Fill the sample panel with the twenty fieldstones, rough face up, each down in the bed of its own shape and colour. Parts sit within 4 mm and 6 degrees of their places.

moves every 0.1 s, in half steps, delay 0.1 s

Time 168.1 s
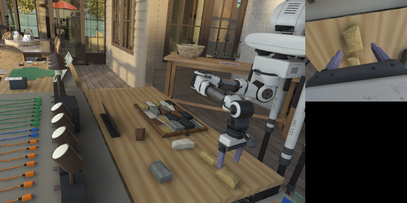C520 R584626424500600500414500449087e566565513

B499507500
B500504500
hold
hold
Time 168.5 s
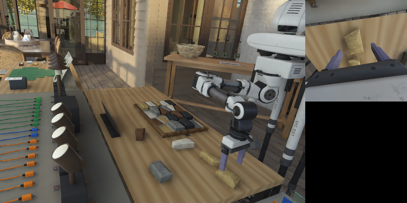C520 R585626422500600500414500449087e567565511

hold
R503520503500500500484
R507542506
R507552506501498498500
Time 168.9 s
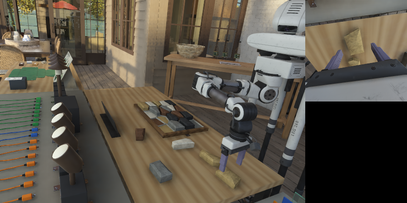C520 R586630422500600500414500449087e567567511

R505546505
R501534502
R500522500
R500510500e501498498
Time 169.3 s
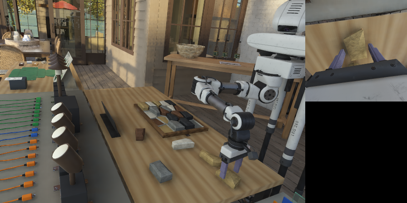C520 R587637423501600500414501448071e567572511

hold
hold
R500500500500500500474
hold
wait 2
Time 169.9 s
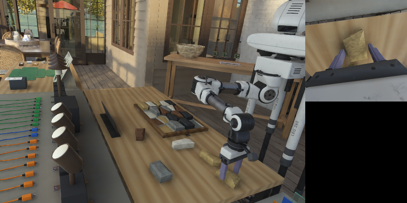C520 R587637423501600500414501448071e567571511

hold
hold
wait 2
R500484500
R499464502
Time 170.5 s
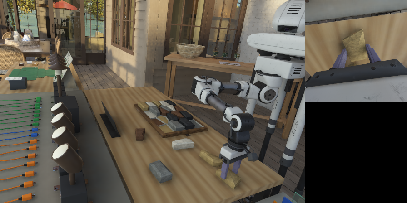C520 R587637423501600500414501448057e567571511

R499432502
R499412504500504500500e503456503
R489420518500520500500e503454521
R478446536500538500500e501468537
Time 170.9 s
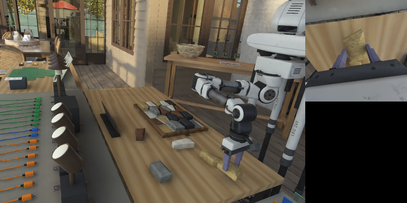C520 R586623424501600500413501450057e567563513

R464476559501558498500e499484560
R452490572501574498500e500486579
R447498583502584499500e504486588
R447498585502586499500e508488587
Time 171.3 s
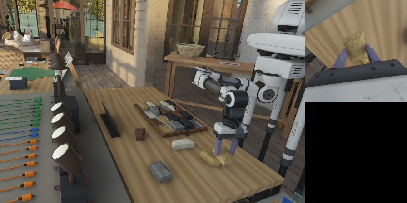C520 R578619436501600500400501493057e567560528

R447498583502586499500e512488582
R447498583502586499500e516488581
R447498583504586499500e519486577
R447498585504586499500e523486572
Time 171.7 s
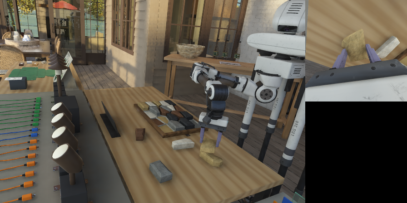C520 R569619451502600501411502545057e570558541

R447498585504586499500e525486571
R445498585504586501500e528486567
R445498583504586501500e530484561
R447498583504586499500e531484558
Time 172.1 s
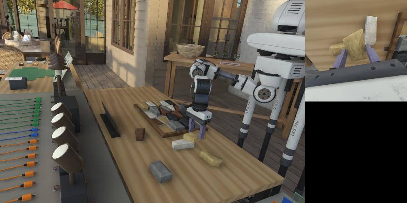C520 R557619471504600502461500592057e576555559

R447498583504586499500e530484551
R447498585504586501500e531482547
R447498585506586502500
R447498583506586502500
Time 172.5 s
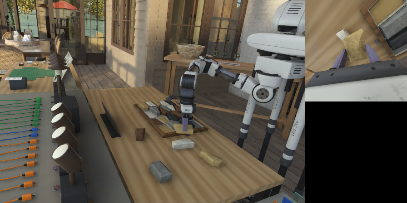C520 R546619488505600502522497598057e583552569

R447502583506586502500e525490531
R447506583506586502500e522488526
R451508578506580502500e517492521
R457510569506570502500e512496516
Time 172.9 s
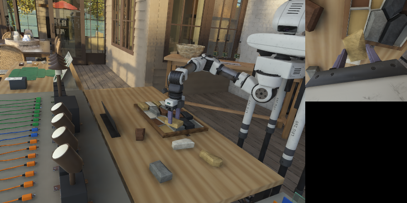C520 R536620504506600503569493572057e586551574

R471508548504548501500e508498508
R483504527502526501500e503498503
R494500509502510501500
hold
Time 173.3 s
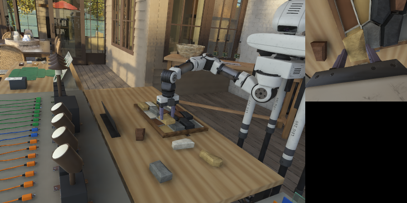C520 R529622514507600503591492541057e588550576

R500498500500500500500
hold
R500500500
R504514499
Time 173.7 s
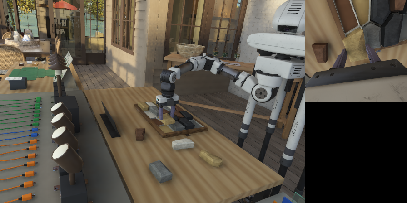C520 R529622514507600504591492541057e588550576

R506532500
R504542501501498498500
R502540501
R502532501
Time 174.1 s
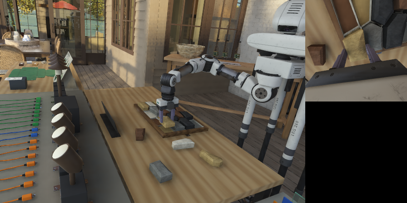C520 R530629514508600504591491541057e587555577

R502522501
R500514500
R500512500498500499510e500500500
R500506500500500500503
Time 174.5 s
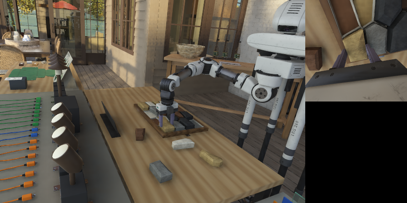C520 R530633514508600504591491541057e586557577

R500498500500500500508
R500486500
R500476500
R500480500
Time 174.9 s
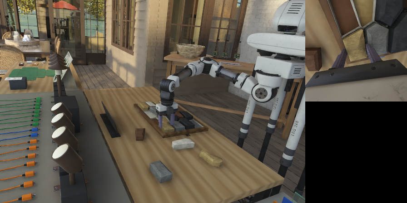C520 R530632514508600503591491541062e587555577

R500492500
hold
hold
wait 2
R500492500
